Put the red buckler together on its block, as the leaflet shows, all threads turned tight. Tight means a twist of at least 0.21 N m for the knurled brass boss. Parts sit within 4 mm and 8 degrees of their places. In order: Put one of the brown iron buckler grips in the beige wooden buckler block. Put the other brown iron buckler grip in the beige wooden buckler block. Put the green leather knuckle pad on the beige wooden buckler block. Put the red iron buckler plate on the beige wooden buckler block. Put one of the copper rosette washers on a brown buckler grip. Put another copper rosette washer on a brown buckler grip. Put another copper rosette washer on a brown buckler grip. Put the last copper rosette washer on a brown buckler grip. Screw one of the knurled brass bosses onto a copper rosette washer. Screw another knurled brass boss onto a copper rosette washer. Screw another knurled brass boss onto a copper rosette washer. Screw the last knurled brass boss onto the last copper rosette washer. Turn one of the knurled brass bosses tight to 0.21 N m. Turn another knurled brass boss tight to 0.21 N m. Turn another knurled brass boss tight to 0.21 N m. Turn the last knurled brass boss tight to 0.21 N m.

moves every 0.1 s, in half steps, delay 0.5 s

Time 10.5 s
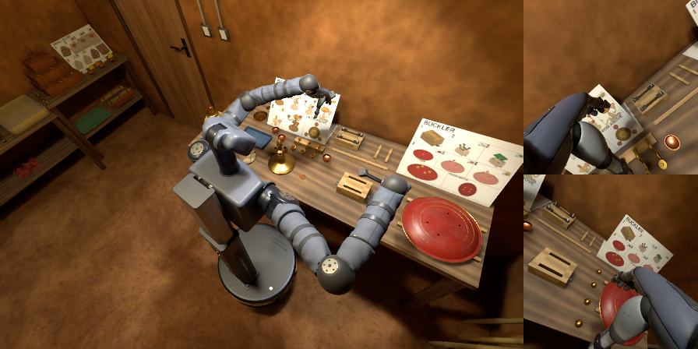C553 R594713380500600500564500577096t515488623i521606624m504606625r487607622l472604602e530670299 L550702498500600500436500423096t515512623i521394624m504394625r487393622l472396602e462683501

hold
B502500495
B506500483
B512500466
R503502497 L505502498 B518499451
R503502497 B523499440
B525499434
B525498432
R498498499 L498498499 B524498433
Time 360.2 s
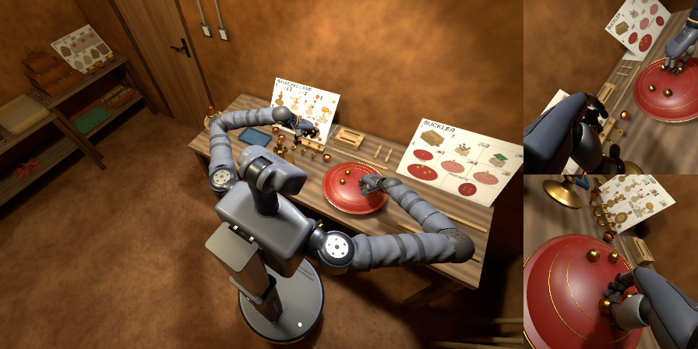C553 R594765419501600504479497598000t516558611i524570625m506571625r490541563l478539558e619689322 L527712457501600500411501455029t516483607i517423608m506456574r490460566l479461560e431687469

R507504503500494500500 L509504504
hold
R505510498t497482509l501500499
Rt496488506i500499500m500498500r500500499 L499498497
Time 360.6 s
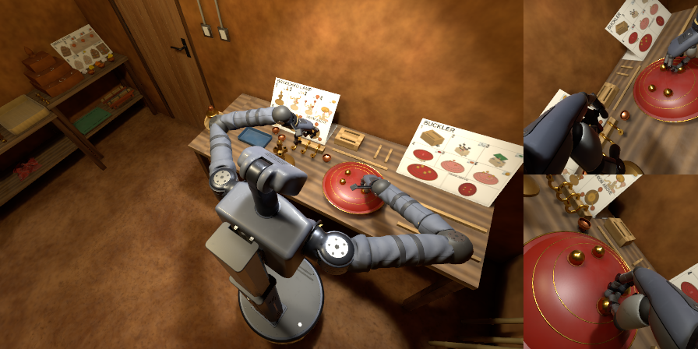C553 R594765419501600504513496599000t518558611i524569625m506571625r490541563l478539558e619691322 L527712457501600500411501455029t516483607i517423608m506456574r490460566l479461560e431688469

Rt496489506i500498500l500501498
Rt497489505i500498500m500498500r500500499
R503516493t497491505i500497500m500497500r500500499
Rt498492504i500497499m500497499r500500499
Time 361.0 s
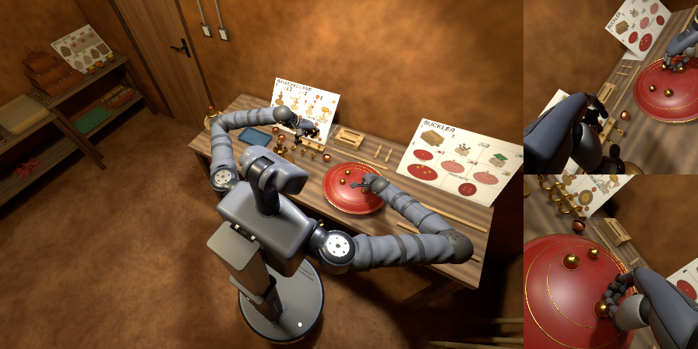C553 R595764420500600505514495599001t519551617i523568624m506568624r490541563l478539558e619691322 L528713458500600500411500455029t516483607i517423608m506456574r490460566l479461560e432688469

Rt498493504i500497499m500497499r500500499
R504510495493500501500t497488506i500500499m501500500
R503504497487500500500t497477507i500505501m500505501r500500502l500500502
R502498496488500501500t496468508i500509502m500509502
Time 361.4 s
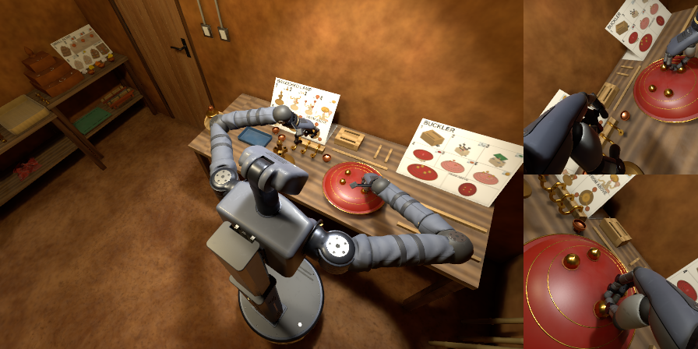C553 R594764420500600505514495599000t519553616i523566624m506566624r490541562l479540556e619691322 L527712457500600500411500455029t516483607i517423608m506456574r490460566l479461560e431688469

R500492496493498501500t496466508i501509502m500509502
R499496493496488500500t497467506r500500502l500500502
R500496500500476500500t499488501i500502500m500502500r500500502
R502500501500464500500t500498500e500484500 Le501500498
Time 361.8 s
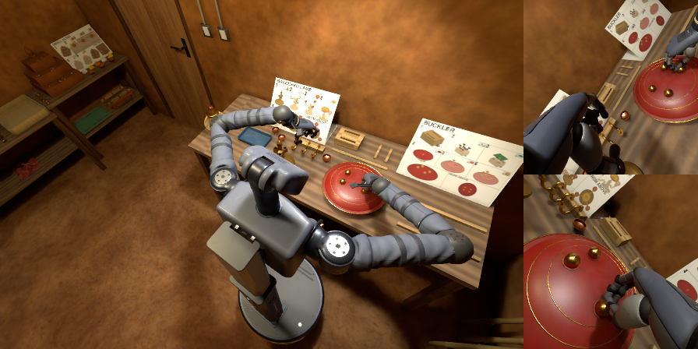C553 R595764420500600504514496599000t519554616i523564624m506564624r490541561l478540555e619691322 L528712457500600500411500455029t516483607i517423608m506456574r490460566l479461560e431688469

R500500500500454500500t500504500r500500502l501499501
R499498502500448500500t500503500r500499501
R500498500500442500500
R500498500502440501500
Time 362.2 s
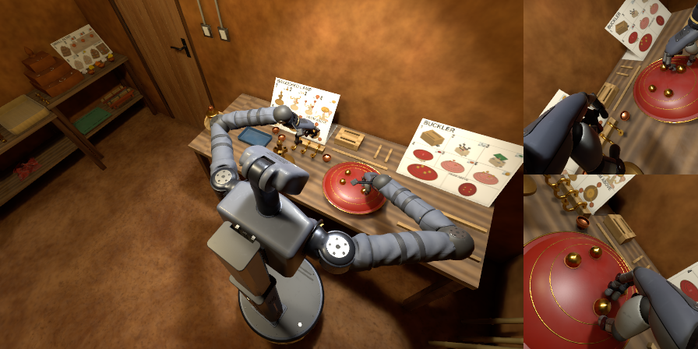C553 R595762419500600498511502599037t515521625i524573626m506573626r490541563l478540558e619689324 L528712457500600500411500455029t516483607i517423608m506456574r490460566l479461560e432688469

R500498500500440500500
R500498500500446500500
R498498499500452500500
R498500499500462500500
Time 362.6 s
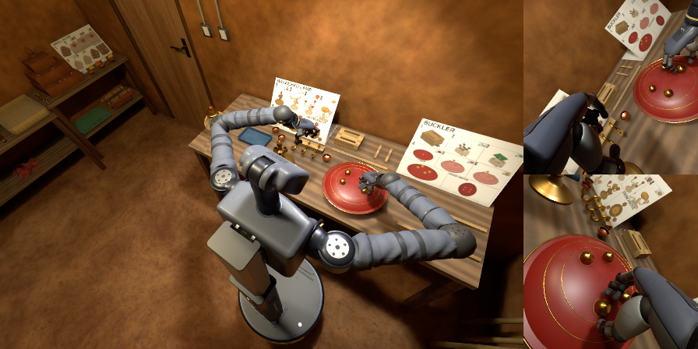C553 R595762419501600498479502598039t515519625i523574626m506574625r490541566l479539559e619686324 L528712457500600500411500455029t516483607i517423608m506456574r490460566l479461560e432688469

R500500500500472500500
R500500500500484500500
R500500500500494500500
hold
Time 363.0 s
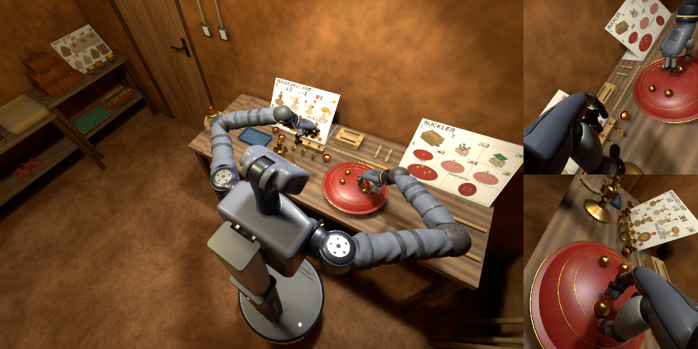C553 R595761420501600498440502580039t515519625i523574626m506574625r490540566l479539560e618691327 L528712457500600500411500455029t516483607i517423608m506456574r490460566l479461560e431688469

hold
hold
hold
hold
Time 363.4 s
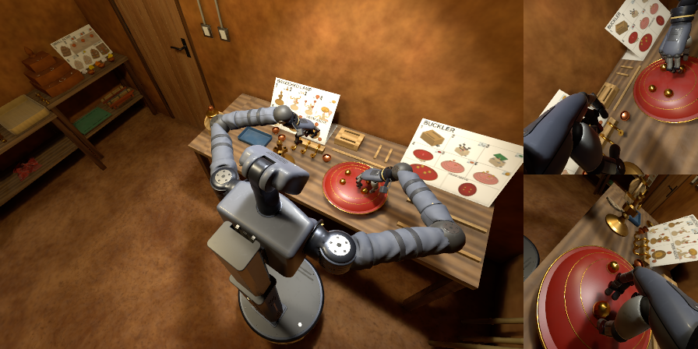C553 R594761420501600499424502565039t515519625i523574626m506574625r490540566l479539560e618693330 L528713457500600500411500455029t516483607i517423608m506456574r490460566l479461560e431688469

hold
R500502500
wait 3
R501510503502500501500
R502520505503500503500
R502524505e498510508
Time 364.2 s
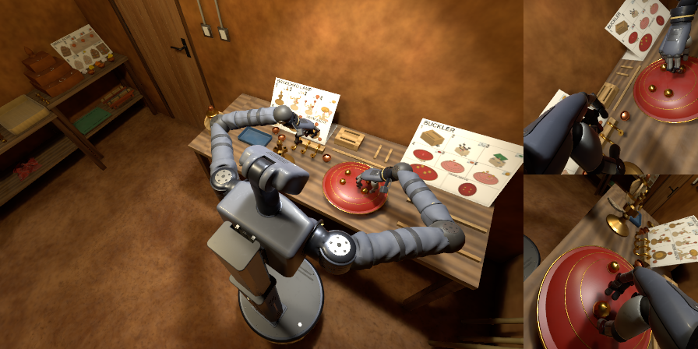C553 R595761419501600499424502565039t515519625i523574626m506574625r490540566l479539560e618694330 L528713457500600500411500455029t516483607i517423608m506456574r490460566l479461560e431688469

R501522503e499504506
hold
hold
R500500500
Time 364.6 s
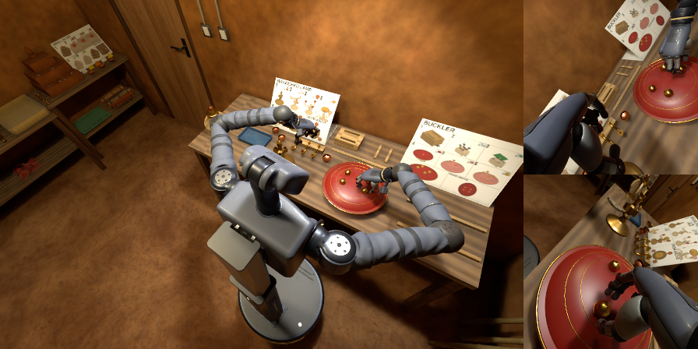C553 R595763420501600499424501565039t515519625i523574626m506574625r490540566l479539560e618694331 L528712457500600500411500455029t516483607i517423608m506456574r490460566l479461560e431688469

hold
hold
hold
R497500501t500505500i500495500m500496500
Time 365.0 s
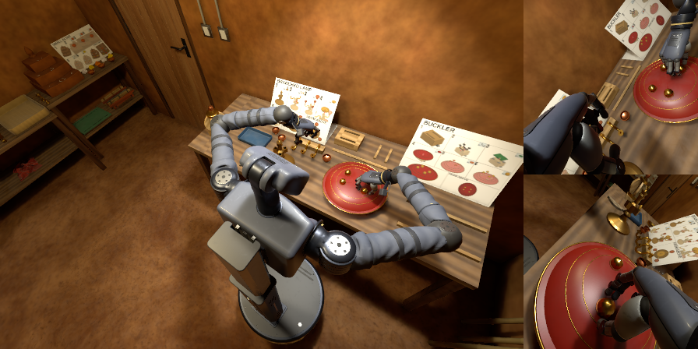C553 R595766420500600500424500565039t515519625i523574626m506574625r490540566l479539560e618696332 L528713457500600500411500455029t516483607i517423608m506456574r490460566l479461560e432688469

Rt500506500m500495500
Rt500506500i500494500m500495500
Rt500506500i500494500m500495500
Rt500503500i500494500m500495500
Rt500500499i500494500m500495500
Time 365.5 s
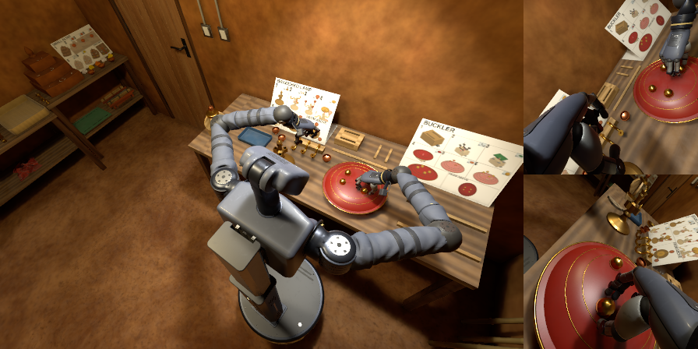C553 R595767420500600500424500565039t515519625i523574626m506574625r490540566l479539560e618696332 L528713457500600500411500455029t516483607i517423608m506456574r490460566l479461560e432688469

Ri500499499
Rt501515497i499494498m500495498r500500499l500500499
Rt502527492i498489496m500491495r500500497l500500497
Rt503535487i498484494m499487493
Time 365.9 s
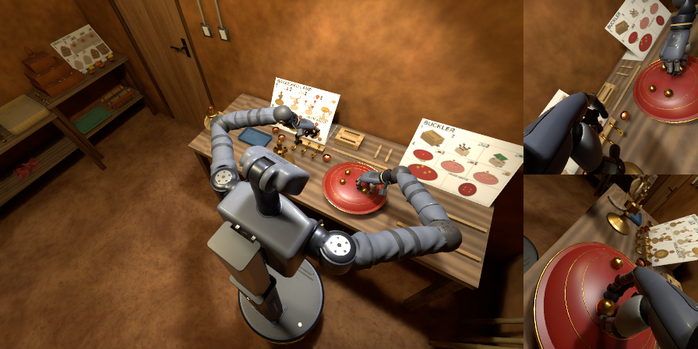C553 R595767421500600500424500565026t515525625i523566626m506567625r490540566l479539560e618696332 L528713457500600500411500455029t516483607i517423608m506456574r490460566l479461560e432688469

Rr500500497l501500497
Rt503531488i498483494r500500497l501501498
Rl501501498
R499498502500498500500r500500497l500500498
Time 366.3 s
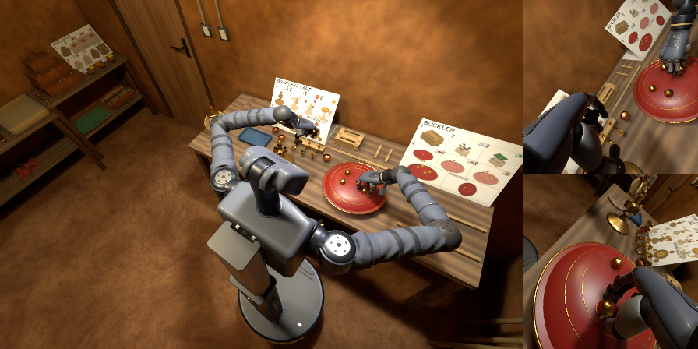C553 R595767421500600500424500565023t515526625i524565625m506564625r490540565l479539559e618696332 L528713457500600500411500455029t516483607i517423608m506456574r490460566l479461560e432688469

hold
Rt502531488r500501497l500500498
R498498499500504500500
R498498499500522500500
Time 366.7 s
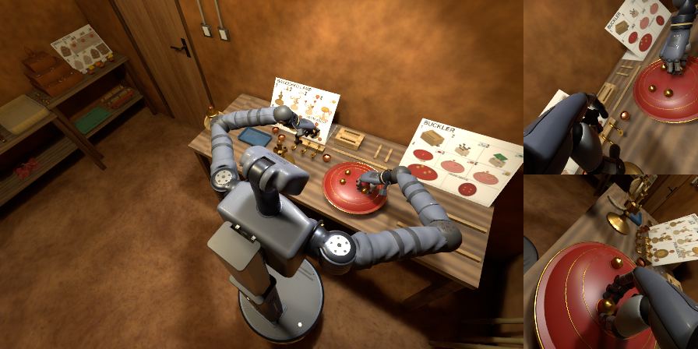C553 R595767420500600500424500565021t516528624i524564625m505564624r490540562l479539556e618696332 L528713457500600500411500455029t516483607i517423608m506456574r490460566l479461560e432688469

R500498500500540500500m501488495r499501498l500501499
R500498500501548498500
R499500502501552498500e503466484
R501500503500552500500t507531488m499486494r500502499l500501499
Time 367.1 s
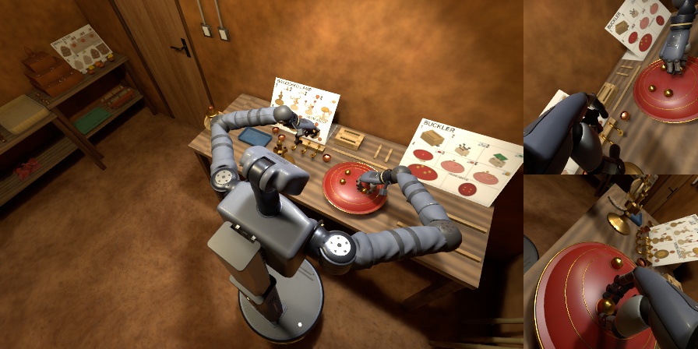C553 R595767421500600500424500565021t516528624i525564625m505564624r491540558l479540553e618696332 L528713457500600500411500455029t516483607i517423608m506456574r490460566l479461560e432688469

R502500501500552500500t510531488i496486495
R504500502500554500500t513531488
R504498502500552500500t516530488
R505498503501540498500t519530488m499484493
